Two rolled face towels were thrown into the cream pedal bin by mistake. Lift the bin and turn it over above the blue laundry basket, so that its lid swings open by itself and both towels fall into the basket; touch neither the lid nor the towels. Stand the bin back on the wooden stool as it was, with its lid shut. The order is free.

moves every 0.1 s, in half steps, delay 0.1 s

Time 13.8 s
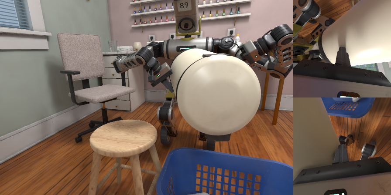C515 R529549444560578518420558516000e462518497 L586522438428555541434460437000e667529462

R521474457470494491500 L456504489471500508500
R521472455472494493500 L453506486471500508500
R518470454472496493500 L452508484471500508500
R518470454470496491500 L450506483471500508500
R516468452470496491500 L449508481471500508500
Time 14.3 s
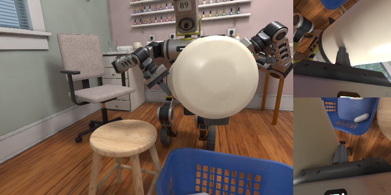C515 R524550432559580496419559500000e461519498 L582523434427563525434444450000e665529461

R514468453470496491500 L448508477472500510500
R511466452470496491500 L447508476470500510500
R507466451470496491500 L446508476470502510500
R503466453470496491500 L445508474470502510500
R500466451471498491500 L447508474472502510500
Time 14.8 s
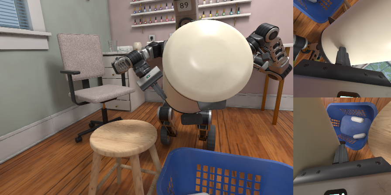C515 R517551419559577474419556484000e460521500 L574525427426566508435431468000e662530458

R497466453471498491500 L446508472471502508500
R493464454470498491500 L444506472469502508500
R490464457470498491500 L444504472470504510500
R486464458470500491500 L445504474470504510500
R482464460470500493500 L445504474470504510500
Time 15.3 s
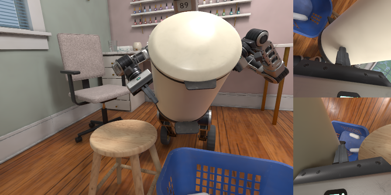C515 R507550406557568454418550471000e460523501 L565528419424564493436424490000e656534456

R477464463470500493500 L444504477470504510500
R474464467470500493500 L444502479470506510500
R471466472470500493500 L445502481470506510500
R466464475468502494500 L446500483468506511500
R463466479469502496500 L446498483468506511500
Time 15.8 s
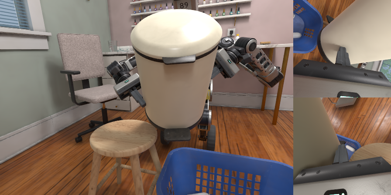C515 R494549396555555437416540463000e460527503 L553532413421558481439421513000e649538454

R461468484469504496500 L445496487470506512500
R458466489467504496500 L446496489470506512500
R456466494468504498500 L445496493468508513500
R455468498468504498500 L446496495468508513500
R454476503470506499500 L447496499468508513500
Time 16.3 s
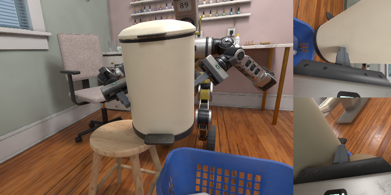C515 R480547392550538422413528458000e459532507 L541535409416548473445425537000e643543455

R449484507471508501500 L442498503468510513500
R451484512471506501500 L444494504468510513500
R449482517471506501500 L445500506470508512500
R444486523472508503500 L444506510472508510500
R438490529472510505500 L442510515473510507500
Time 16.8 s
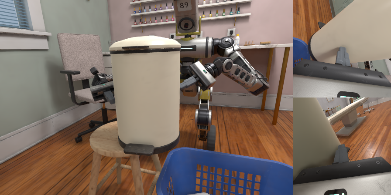C515 R466543394543517412410514459000e460538513 L528536409411532468454434559000e635548456

R432494538474512505500 L437512521475512506500
R429496545479514505500 L431514526479512505500
R431498546485512505500 L436516528485508499500
R439502544491512503500 L442516528490502495500
R455512536496510499500 L455520524496500493500
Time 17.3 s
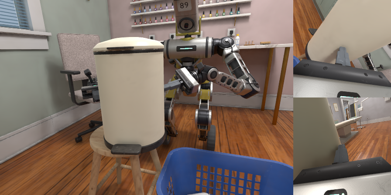C515 R449541405533500406406502467000e460545522 L513538414407520470464446576000e625552458

R468522525497506499500 L467530520500500494500
R487522513500504500500 L478530510503498495500
R501518504 L482526504
R504508501500500500500 L490518501501500496500
L494514500
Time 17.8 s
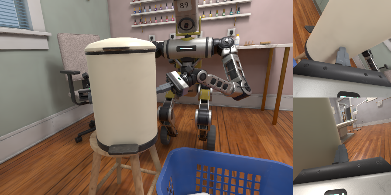C515 R442545411528498404404501472000e460548527 L505542418408522468462448576000e618556461

R500502500
L496506499
L496508499
R496506493 L503512497501498497500
R491512486500498500500 L515522493501494497500
R490522470 L526532476501490497500
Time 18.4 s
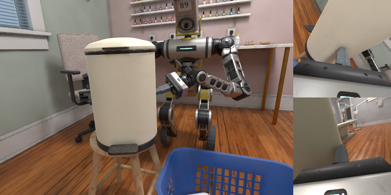C515 R442546410528498404404501472000e461548527 L505544418408523468461449576000e618556461

R489530455503496501500 L533544461501488497500
R495536449 L528552452503490497500
R500532451503498501500 L518548454501490497500
R504526463503498501500 L509534463
R505514477 L505522477499496498500
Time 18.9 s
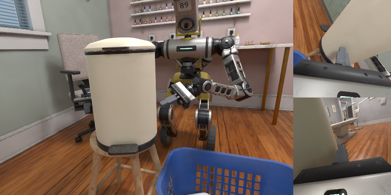C515 R440554399531499405405501469000e465541509 L512555408412526460453449572000e622558463

R501508491 L502510489
hold
hold
R500500500
hold
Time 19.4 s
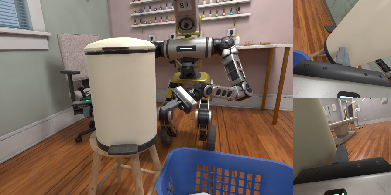C515 R441556396532500405405500468000e466538504 L512558405413526459451449571000e622557463

hold
R507500502 L492498501501500502500
R516500503 L484496501
R518500504 L481496500
R518498504 L485498499
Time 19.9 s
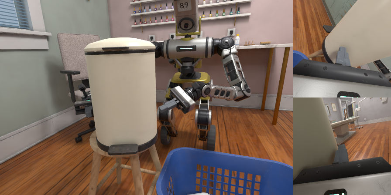C515 R443556397531500405405500469000e466540506 L510557405413526459452449571000e620558463

R520500502500498500500 L486496503501500502500
R523502499498494501500 L487494506
R528498495497492499500 L488490508501502502500
R535496492497492497500 L483484512499504504500
R539490491 L479476511498504507500
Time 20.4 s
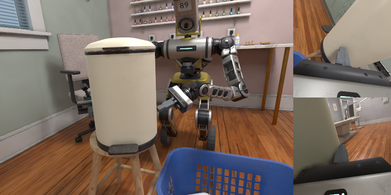C515 R446556397533500406406500467000e466543509 L508557405413526459451448570000e617558463

R541486490495492497500 L475470513497504510500
R537484498495494497500 L470466512497508510500
R532484508495500497500 L468466511498510507500e489478474
R527484523495508497500 L461470511497514503500
R521486537495516497500 L455472511497518503500
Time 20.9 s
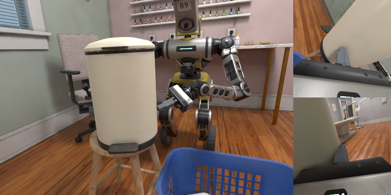C515 R445556400530500404404501470000e466545512 L508556406412526461453448571000e619557462

R519486551497520497500 L448472515496522501500
R519486557497524497500 L445472519496526499500
R520486559495524497500 L444472521496526499500
R522488554497522497500 L442474522496524501500
R525488538497516499500 L446476522498520501500
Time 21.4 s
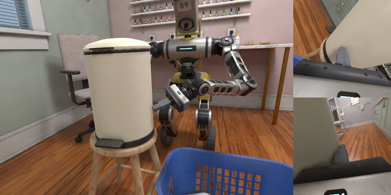C515 R441556416503500400400501497000e464555537 L503556405409532475461452579000e618546452

R530490521497508499500 L453478524499516503500
R534494506 L460480526499512504500
R532498495499494496500 L467486526
R529502492499494498500 L475490519499506504500
R521502493499496498500 L479494513
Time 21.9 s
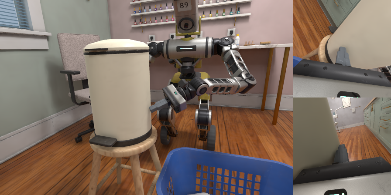C515 R440556422492500400400500508000e463554547 L501557405409536480464454581000e615542449

R513502494499498498500 L485496507501504502500
R503502497499500498500 L492500501501500502500
R490502508 L506500498
R477502520500502500500 L522500497
R477500520 L524502496
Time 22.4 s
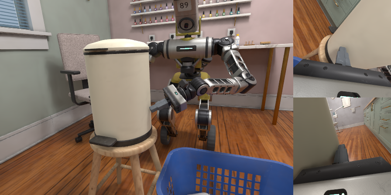C515 R438556424492500400400500508000e463555547 L502557405408535480465454581000e615542449

hold
R498500501
hold
R498500501
R491498511 L511498501
R484498529 L527498504
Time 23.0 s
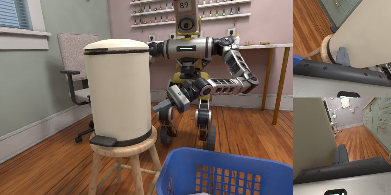C515 R436556426491500400400500509000e463555549 L504557404408535481465454582000e618543449

R479496558 L552498510
R479496583500500500540 L573496517500500500540
R485492600500500500540 L585494526500500500540
R498492606500500500540 L582492531500500500540
R506492599500500500540 L573492530500500500540
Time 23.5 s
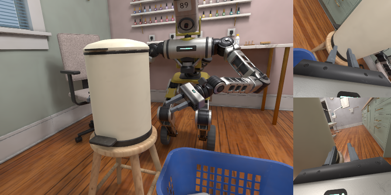C515 R432555445491500400400500509043e465554564 L521556409409535480465454581040e633544452

R511492587500500500540 L560494528500500500540
R510494562498500501537 L543494521500502500540
R509496539 L526496514
R504500518 L511500507
hold
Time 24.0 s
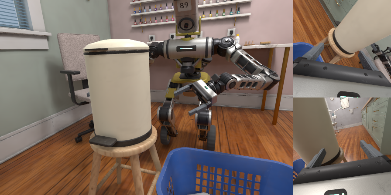C515 R434553463491500400400500509110e473553581 L533554414408535480465454582110e648542456

R500500500
hold
R500500500
hold
hold
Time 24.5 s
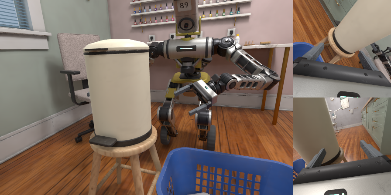C515 R434554463491500400400500509110e474553581 L533555414408535481465454582110e648542457

hold
hold
hold
hold
hold
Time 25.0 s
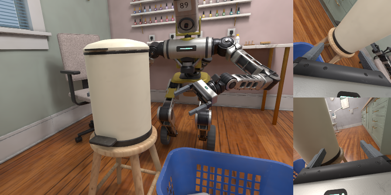C515 R434554463491500400400500509110e474553581 L533555414408535481465454582110e648542457

done
